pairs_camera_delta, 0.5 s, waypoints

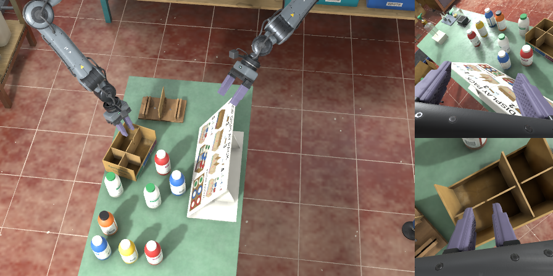R -322 -33 2074, 31 69 65, -62 67 -41, 28. L 73 -145 1793, -55 82 14, -38 -40 83, 94. Base. Camera 1857, -2 -54 -84

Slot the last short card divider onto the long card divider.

R: position x=+71 y=-118 z=+59 rotation rx=-3.1 ry=+19.9 rz=+26.6 | L: position x=+0 y=+0 z=+0 | base forward=+0 left=+0 turn_left=+0.0
